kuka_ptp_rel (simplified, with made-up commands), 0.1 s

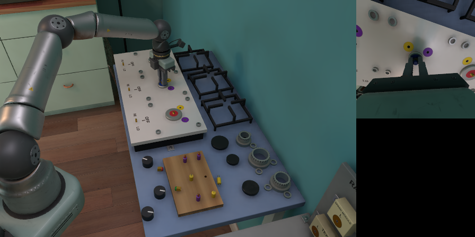R joints -28 67 -61 74 58 72 171, 676 -33 83, 0 0 -100, -44 -90 0, 13. Torso joints 558. Base. Camera -192 -582 854, 63 35 -69, 48 -88 0

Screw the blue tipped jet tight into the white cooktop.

PTP_REL {A1 0.03, A2 0.16, A3 -0.08, A4 -0.34, A5 -0.26, A6 0.29, A7 0.21}
GRIP(23.1)
